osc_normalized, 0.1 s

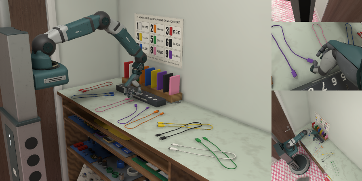R 577 -42 56, 8 -46 -89, -69 61 -38, 10, tips 17 29 107, 18 65 108, 6 43 74. Base. Camera -550 -1573 732, 56 76 -32, 80 -60 -1

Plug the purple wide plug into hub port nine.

[-0.002, 0.007, 0.002, 0.043, 0.054, 0.097, 0.78, 0.000, 0.000, 0.000, 0.000, 0.000, 0.000, 0.000, 0.000, 0.000, 0.000, 0.000, 0.000]
